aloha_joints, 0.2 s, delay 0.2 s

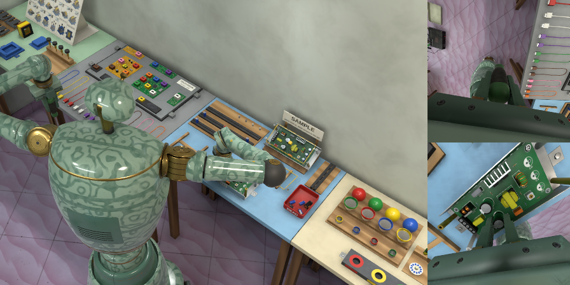R joints 70 87 -84 135 -135 90 -103, 319 -354 47, 0 0 -100, -79 -61 0, 20. L joints 153 84 -122 131 153 -127 145, 337 357 257, 0 -1 -100, 78 -62 1, 29. Torso joints 279. Base. Camera -897 -521 1602, 66 11 -75, 20 -98 2
[2.670, 1.458, -2.127, 2.293, 2.678, -2.214, 2.529, 0.26, 1.228, 1.514, -1.461, 2.365, -2.349, 1.562, -1.795, 0.19, 0.279, 0.000, 0.000, 0.000]

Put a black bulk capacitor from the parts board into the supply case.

[2.670, 1.454, -2.126, 2.292, 2.680, -2.213, 2.530, 0.17, 1.213, 1.507, -1.472, 2.355, -2.361, 1.540, -1.785, 0.00, 0.279, 0.000, 0.000, 0.000]
